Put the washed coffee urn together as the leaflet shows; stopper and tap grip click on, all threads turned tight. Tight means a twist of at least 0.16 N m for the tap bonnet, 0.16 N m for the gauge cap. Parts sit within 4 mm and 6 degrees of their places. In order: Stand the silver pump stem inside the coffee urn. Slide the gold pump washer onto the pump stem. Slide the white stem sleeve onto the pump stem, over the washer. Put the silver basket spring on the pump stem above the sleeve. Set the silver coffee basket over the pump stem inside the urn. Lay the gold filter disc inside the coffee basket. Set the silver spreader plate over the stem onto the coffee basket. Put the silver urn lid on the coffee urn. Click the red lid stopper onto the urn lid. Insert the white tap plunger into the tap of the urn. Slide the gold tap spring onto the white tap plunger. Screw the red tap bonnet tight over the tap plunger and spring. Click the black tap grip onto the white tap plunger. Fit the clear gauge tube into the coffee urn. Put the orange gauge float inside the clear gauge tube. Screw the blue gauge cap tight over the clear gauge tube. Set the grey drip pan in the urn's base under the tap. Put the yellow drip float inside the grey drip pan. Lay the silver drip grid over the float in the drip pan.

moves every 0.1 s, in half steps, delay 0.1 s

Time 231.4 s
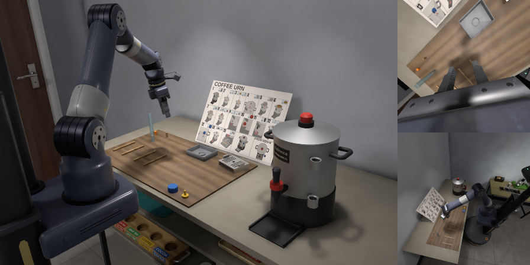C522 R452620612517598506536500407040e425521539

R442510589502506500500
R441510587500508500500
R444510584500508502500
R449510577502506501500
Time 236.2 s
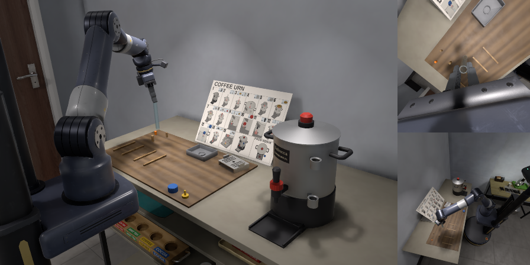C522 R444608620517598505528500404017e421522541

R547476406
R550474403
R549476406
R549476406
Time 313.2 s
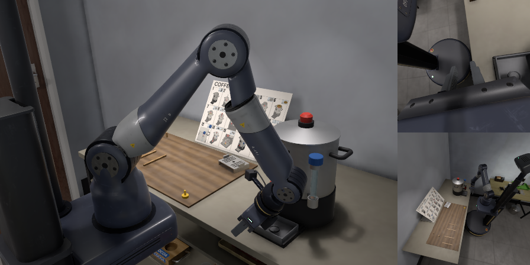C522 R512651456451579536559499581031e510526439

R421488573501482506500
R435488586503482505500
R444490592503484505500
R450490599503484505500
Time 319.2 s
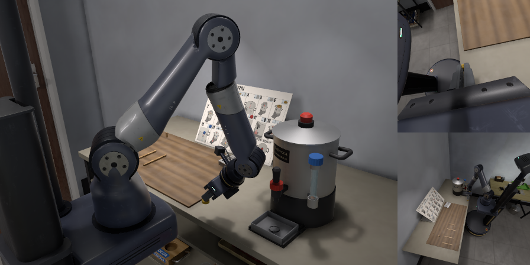C522 R497648488448572545566500575005e507524461

R558484420498536499500
R559486424500536498500
R560492436500536498500
R563496447498536500500
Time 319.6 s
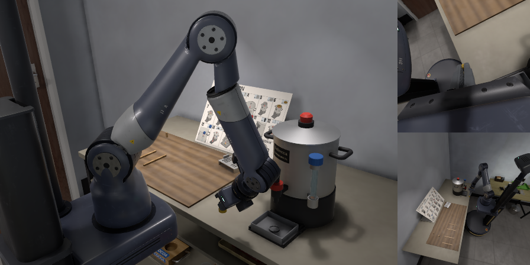C522 R510644471463573557584499555005e505521442

R569502462498536500500
R572508476500536500500
R572514492502536500500
R577518504502536500500
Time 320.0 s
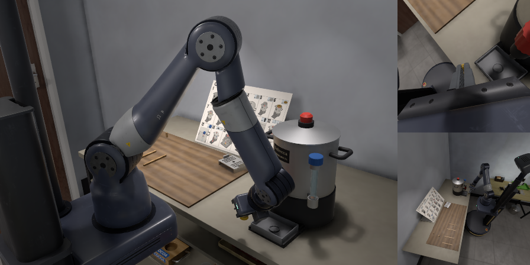C522 R525645464479573565595500530005e506523433

R576522516504534499500
R575526527504532499500
R561524528504528499500
R543516522502520500500
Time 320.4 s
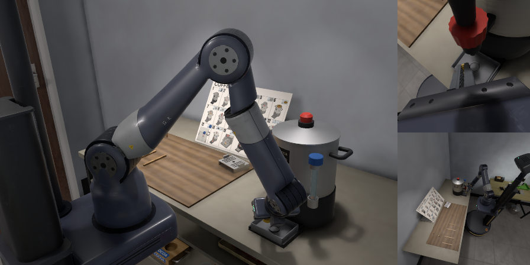C522 R543651468497571570600500504005e513531433

R521508511
hold
hold
R498498500
hold
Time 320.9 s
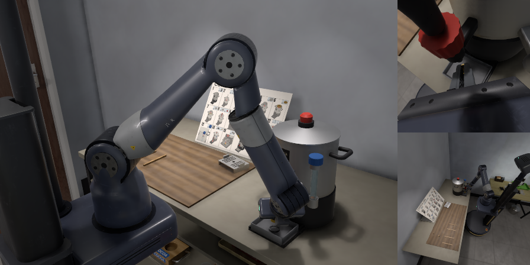C522 R546652470501571571600500499005e514532434

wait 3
R498500500
hold
hold
R498498500
hold
R498502500
R498514500
R498526500
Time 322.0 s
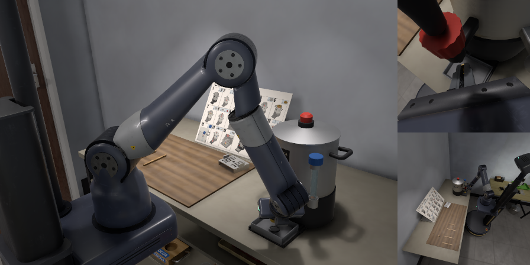C522 R545653470500571571600500500005e514532434

R498526499
R498520499
R500516500
R500514500
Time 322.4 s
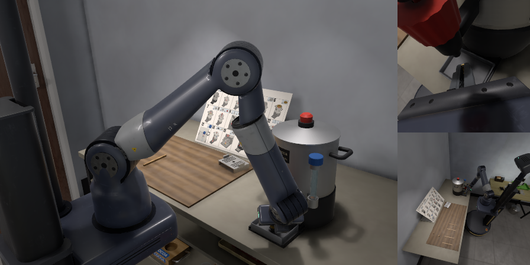C522 R545658470500571571600500500005e518537434

R498508500
hold
hold
hold
R500498500500500500518
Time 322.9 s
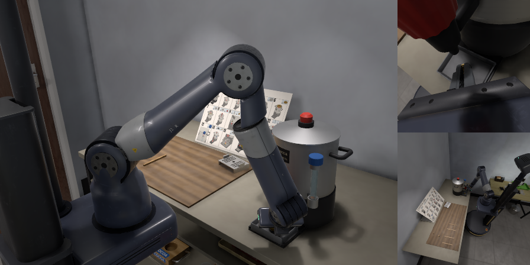C522 R545660470501571571600500499005e518538433

hold
hold
hold
hold
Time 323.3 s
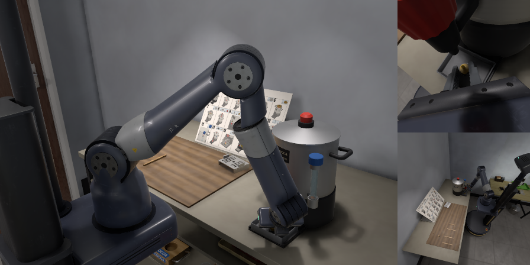C522 R545660470501571571600500499023e518538433

hold
hold
R498500500
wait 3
R499472488
R499442471
R499422453
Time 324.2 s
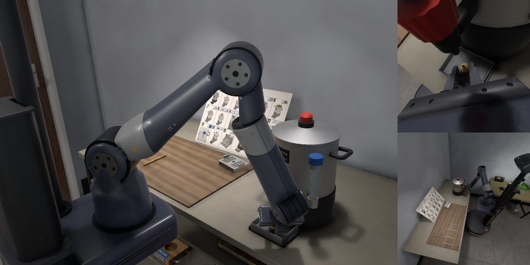C522 R545655468501571571600500499023e517536433

R499416445
R500404457500506500500
R502400477500510500500
R502396491498512500500
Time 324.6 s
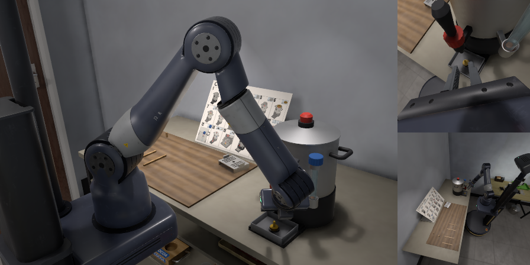C522 R545636458503571570600500496023e505523429

R501394498498514500500
R499392504498514500500
R495394512498516500525
R487410530498518500500
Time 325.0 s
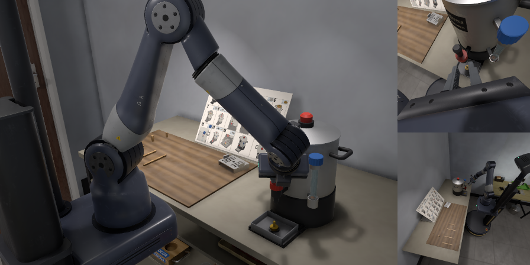C522 R545610458511573568599500484023e483507435

R479428547498522500500
R479458548499528502500
R480480546497534503500
R480498544497536503500
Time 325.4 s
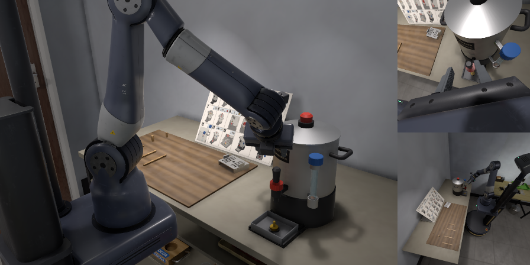C522 R541600468524574563593501464048e465500443

R477506549497538503500
R473512556497536503500
R470518561497536503500
R465522568497536503500
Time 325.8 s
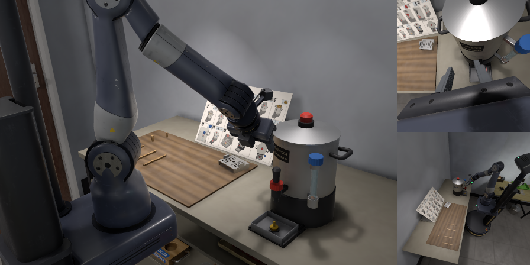C522 R535602481538577552579502439048e454497448

R465522568497534503500
R474518554496526501500
R485512539498518500500
R489510532499516502500
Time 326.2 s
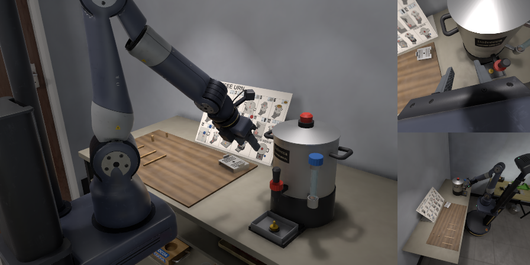C522 R530606492546578542566501425048e450497449

R489510532499516502500
R489508532499514502500
R490506527500512502500
R492504525500512500500
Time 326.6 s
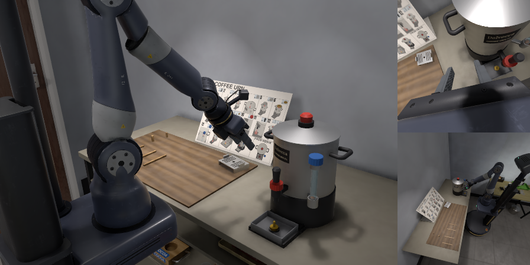C522 R527608499549580535558500418048e451497451

R491504523500510502500
R492506525500510502500
R493508522500510502500
R493506522500510500500
